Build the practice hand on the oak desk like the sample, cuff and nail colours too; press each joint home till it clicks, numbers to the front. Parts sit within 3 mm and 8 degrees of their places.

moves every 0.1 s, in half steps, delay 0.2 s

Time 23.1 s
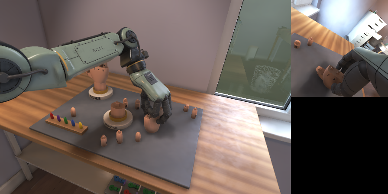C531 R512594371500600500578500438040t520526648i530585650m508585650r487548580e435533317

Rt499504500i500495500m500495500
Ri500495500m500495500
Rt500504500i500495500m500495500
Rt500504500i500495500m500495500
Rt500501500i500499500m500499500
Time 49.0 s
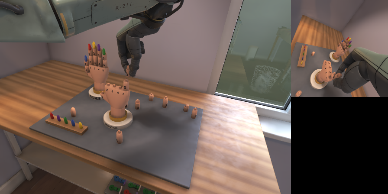C531 R490553374501600501439500579003t520540648i522571650m508554576r486552567e443505303

R493518510498478501500
R497520503
R500512500
hold
hold
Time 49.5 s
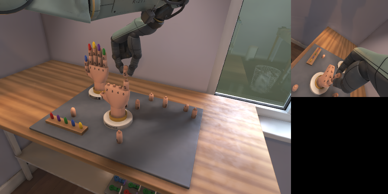C531 R488556379499600500415500553003t520540648i522571650m508554576r486552567e450497312

R500500500502506499500
R500502500503516497500
R500504500503518497500
R500508500
R503510501500502500500
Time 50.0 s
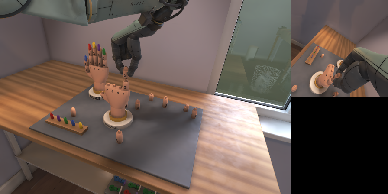C531 R488557379501600501418500558003t520540648i522571650m508554576r486552567e449499311

R500510500
R500510500
R500510500
R499510498
R499514498
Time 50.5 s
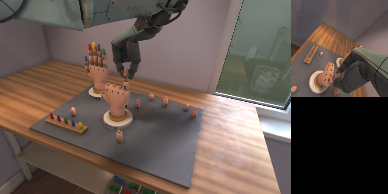C531 R488559379501600501421500561003t520541648i522571650m508554576r486552567e448500310

R500516500
R500518500
R500514500
hold
hold
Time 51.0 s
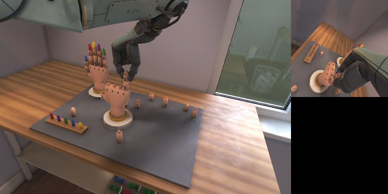C531 R488561379501600502421500561003t520541648i522571649m508554576r486552567e448500310

R500506500t502508498i501493498
R500502500t501500500i500499500
R500502500t500499500i500501500
R500500500
R499488498t500499500i500501500
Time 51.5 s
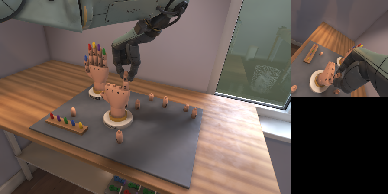C531 R488561379501600501421500561004t520540648i522571650m508554576r486552567e448500310

R500472500
R500454500500502500500t500495500i499504500m500500501r500500501
R498446495500508500500t500494500i499507500m500501504r500498505
R488464479502518499500m500498508r500499506
R479488463505530496500t499497500i499504500m500498509r500499506
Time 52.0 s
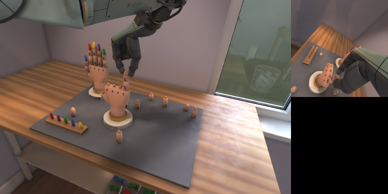C531 R488555379501600501421500562007t520538648i522574650m508554576r486552568e448500309

R475510454506542493500m499498507r500499506
R474522450506550493500m499501504r500498505
R474528450506554493500m500500503r500498505
R477534453505558491500m500500503
R481542456502562490500
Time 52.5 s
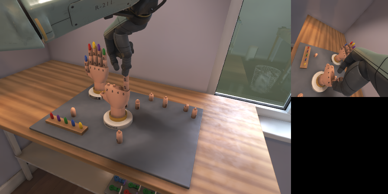C531 R483552370507600504445500584015t519532648i520581650m508552586r487549577e432511295

R484546459501566488500
R488548464501566487500
R493550470501564487500
R498550477499558487500
R502548484497552488500
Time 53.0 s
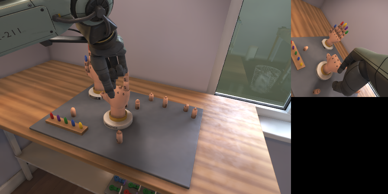C531 R479564357517598499503501600015t519532648i520581650m508552589r486548580e406518275

R507546490496548491500
R509546496496544491500
R511548500496544491500
R514550502494544492500
R516550506495540493500
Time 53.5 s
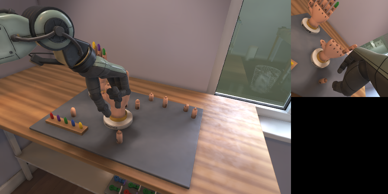C531 R480576353522596486551501586015t519532648i520581650m508552589r486548580e398518268

R515548509496536495500
R510542509496528495500
R504530505497514497500
R501518502499506498500
hold
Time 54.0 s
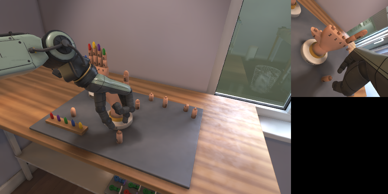C531 R484589353520594474578500562015t519532648i520581650m508552589r486548580e404518275

hold
hold
hold
R501510497
R501520497498498501500
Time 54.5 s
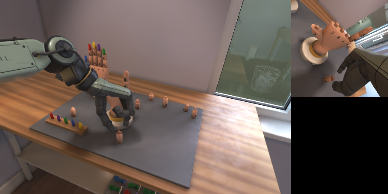C531 R484592354520594473580500560015t519532648i520581650m508552589r486548580e405518277

R500526500
R500530500
R500526500
R500516500
R499508498
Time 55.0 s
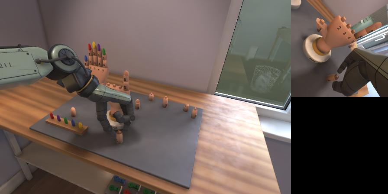C531 R484597353520594472579501561015t519532648i520581650m508552589r486548580e406518278

hold
R500500500
hold
Rt500501500i500499500
Rt500504500i500496500
hold
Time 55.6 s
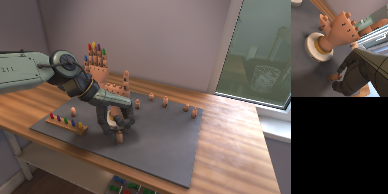C531 R484600353520594473579501561015t519532648i520581650m508552589r486548580e406518278

Rt500504500i500495500
Rt500503500i500495500
Rt500503500i501495500
Rt500503500i501495500
Rt500499500i500499500
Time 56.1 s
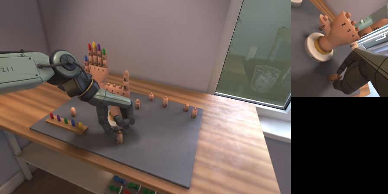C531 R484600353520594473579501561008t520537648i521575650m508552589r486548580e406518278

Rt501506499i501493498m500500499r500500499
Rt501512496i502487495m500500496r500500496
R500498500t502518495i503483494
R500488500i502485495m500500496r500500496
R497472499500498500500t502517495i502485495m500500496r500500497
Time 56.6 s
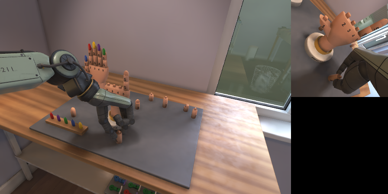C531 R484600353520594473579501561005t520538648i522571650m508553587r486548577e406518278

R486450498500494500500i502484495m500500496r500500497
R472430497500488500500m500500496r500500497
R466406506500478500500m500500496r500501497
R466388522500470500500
R477384541498466501500m500500497r500501497
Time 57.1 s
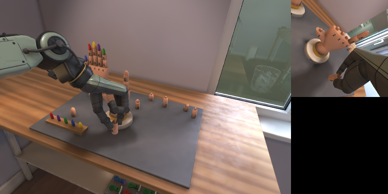C531 R480586353523594474575500566004t519539648i521571650m508553581r487548573e403518273

R490388557498464501500m500501497r500501497
R506396574500466500500
R517406582501468502500
R521426576499474503500m500500499r500502499
R522450565498480501500
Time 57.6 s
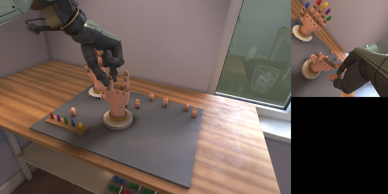C531 R477556368530594483550500587004t519539648i521571650m508554577r486550568e404518275

R516484546500488500500
R510512526
R505542511
R501562502
R499556498
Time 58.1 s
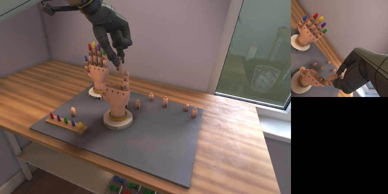C531 R482550382532594486538501592004t519539648i521571650m508554576r486552568e412516289

R499536498
R499518498
hold
hold
hold
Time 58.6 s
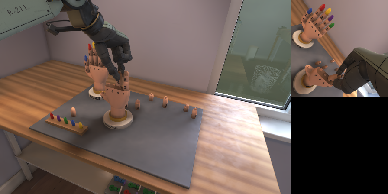C531 R481561381532594486538501592004t519539648i521571650m508554576r486552568e411517287

R500500500502502499500
R502502499504508500500
R502504499504510500500
R502508499
R500510500502502499500
R500510500
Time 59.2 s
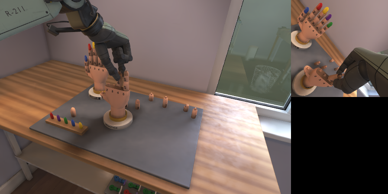C531 R482561381531594487542498591004t519539648i521571650m508554576r486552568e411517286

R499510498
R499512498t504517495
R500516500
R500516500
R500516500
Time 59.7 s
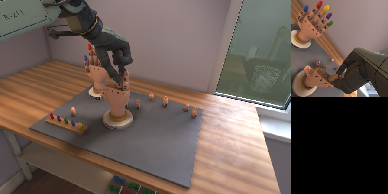C531 R482563381531594488543497590004t518539648i521571650m508554576r486552568e410517286

hold
R499510498
hold
Rt506516495
R500508500498504501500
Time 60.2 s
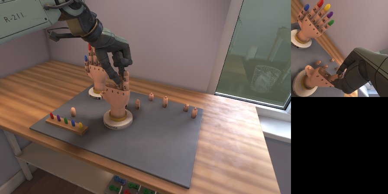C531 R482564381532594488543497590004t518539648i521571650m508554576r486552568e410517286

R500504500498512501500
R500504500498514501500
R500504500
hold
hold
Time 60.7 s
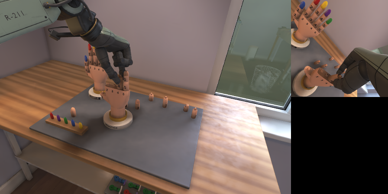C531 R482564381531594485549497587004t519539648i521571650m508554576r486552568e411517287

R500502500t503509498i501492498
R500500500t499500500i500499500
Rt500499500i500501500
R498498501
R500486500t500499500i500501500
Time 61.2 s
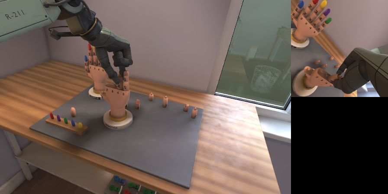C531 R482564381530594485550498587005t519538648i521572650m508554576r486552568e411517287

R500468500
R500450500500492500500t500495500i499505500m500500501r500500501
R501438502500482500500t501493500i499508500m500500502r500498505
R507434506499466503500t501495500m500499508r500497508
R514438511498452501500m500499506r500497508
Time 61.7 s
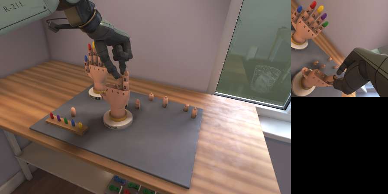C531 R482557381531594486547498588009t519536648i521574650m508554576r486552568e411517287

R520446520500444500500m500497506r500499506
R524456524498440501500m500500506r500500504
R531464530498438501500m500500506r500500503
R535474535499436503500m500502504
R539482538501432502500m500501502
